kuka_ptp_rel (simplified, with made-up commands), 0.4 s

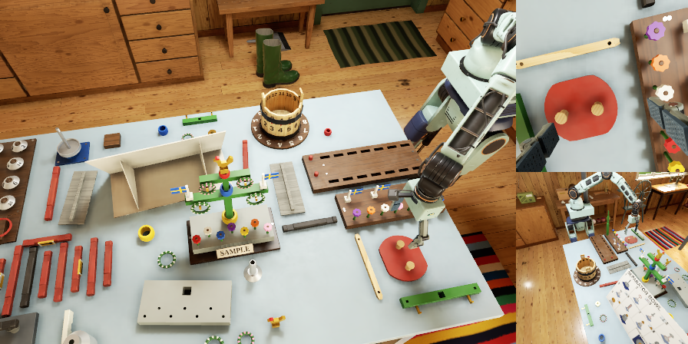R joints -55 58 -15 73 16 51 35, 452 442 113, 1 0 -100, 4 -100 0, 116. Torso joints 435. Base. Camera 973 871 1108, -11 -57 -81, -98 19 0

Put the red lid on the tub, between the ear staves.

PTP_REL {A1 -2.83, A2 8.26, A3 0.56, A4 -7.84, A5 0.37, A6 -0.24, A7 5.45}
